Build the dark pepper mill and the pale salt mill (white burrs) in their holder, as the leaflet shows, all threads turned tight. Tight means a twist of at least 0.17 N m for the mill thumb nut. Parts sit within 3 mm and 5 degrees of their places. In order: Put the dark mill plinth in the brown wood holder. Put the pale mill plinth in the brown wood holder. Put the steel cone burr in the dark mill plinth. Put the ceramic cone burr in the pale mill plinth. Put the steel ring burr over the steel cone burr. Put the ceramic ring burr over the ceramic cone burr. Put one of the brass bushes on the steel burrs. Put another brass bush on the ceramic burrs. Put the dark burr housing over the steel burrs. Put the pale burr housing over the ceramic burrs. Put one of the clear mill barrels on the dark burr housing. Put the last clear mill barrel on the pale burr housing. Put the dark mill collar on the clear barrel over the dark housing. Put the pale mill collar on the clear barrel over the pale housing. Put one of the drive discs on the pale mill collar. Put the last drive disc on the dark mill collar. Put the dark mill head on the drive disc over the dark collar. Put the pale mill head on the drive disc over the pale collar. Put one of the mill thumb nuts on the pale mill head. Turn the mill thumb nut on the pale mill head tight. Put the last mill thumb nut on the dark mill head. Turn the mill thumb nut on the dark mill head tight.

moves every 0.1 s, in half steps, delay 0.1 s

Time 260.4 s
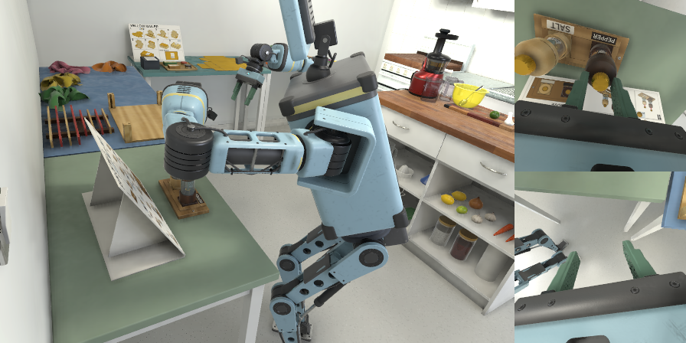C529 R495612594466586463426500567066e582584644 L463631486500600500565500424034e475581409

L500500500500388500466
L500498500500430500500
L500500500500474500500
hold
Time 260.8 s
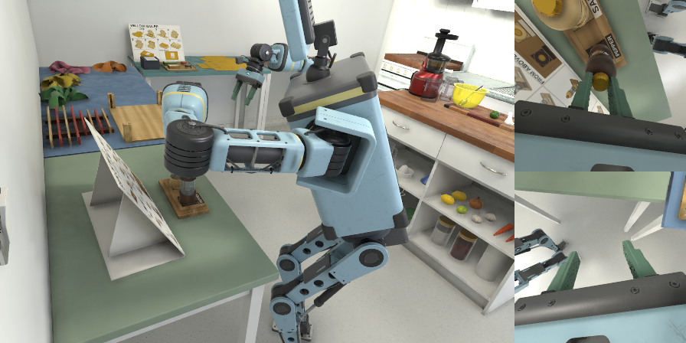C529 R495612594466586463426500567066e582584644 L463631486500600500598500479024e475580409

L500500500500508500500
L500500500500550500500
L500500500500594500500
L500500500500614500500
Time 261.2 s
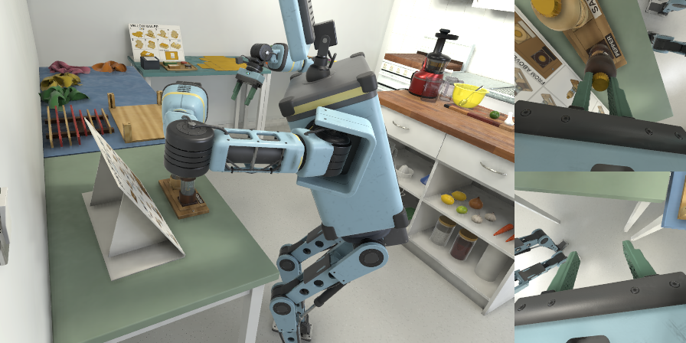C529 R495612594466586463426500567066e582584644 L463631486500600500590500456024e475581409

L500500500500618500500e500502500
L500500500500622500500
L500500500500620500500
L500500500500620500500
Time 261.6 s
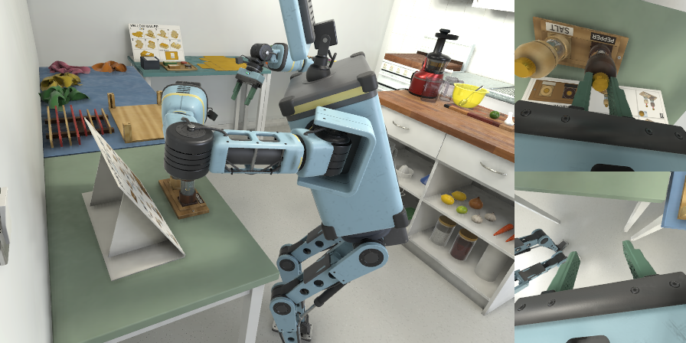C529 R495612594466587463426500567066e582583644 L463631486500600500524500403024e474582410

L500500500500620500500e499502503
L500500500501620502500
L500500500501620502500
L499500498500620500500
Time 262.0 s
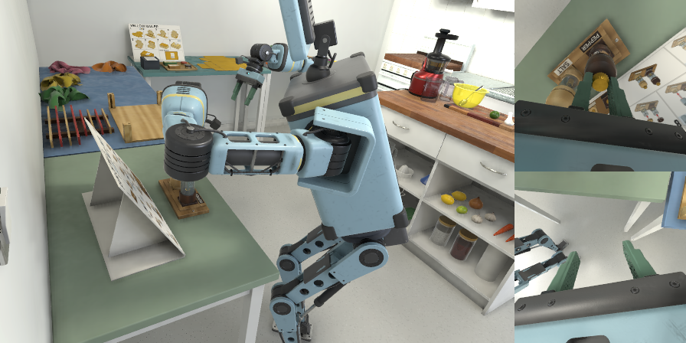C529 R495612594466586463426500567066e582584644 L463631486500600500440500420024e474583410

L499500498500620500500e500502500
L500500500500620500500
L500500500501620502500
L500500500501620502500
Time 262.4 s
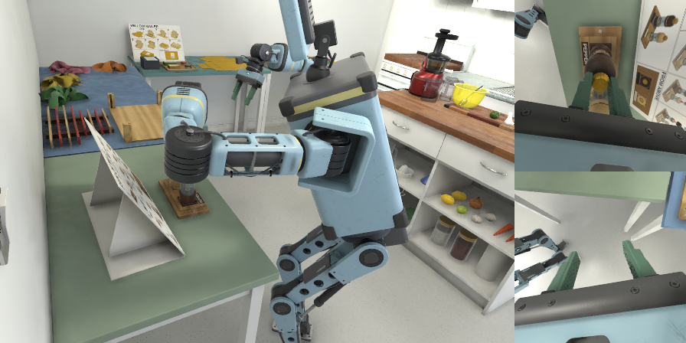C529 R495612594466586463426500567066e582584644 L463631486500600500400500496024e474584410

L499500498500620500500e501498497
L500500500500620500500
L500500500500620500500
L500500500501620502500
